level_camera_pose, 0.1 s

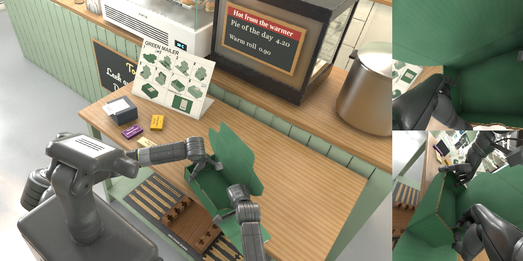R 202 1056 700, 20 93 31, -29 -24 92, 0, tips 16 34 107, 20 48 107, 7 47 62, -10 43 56, -22 42 50. L 55 1040 821, -24 97 -10, -52 -22 -83, 69, tips 15 11 123, 17 -102 125, 6 -44 67, -9 -39 59, -21 -40 55. Base. Camera 1896, 3 70 72, 100 -5 0
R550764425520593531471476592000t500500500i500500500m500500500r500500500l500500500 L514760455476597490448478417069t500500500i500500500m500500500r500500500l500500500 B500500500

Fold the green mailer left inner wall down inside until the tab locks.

R550768424518594530471476593000t504514490i504483485m500498501 L512765455474596486452475416081t497514494i500501500m500499500r499499501
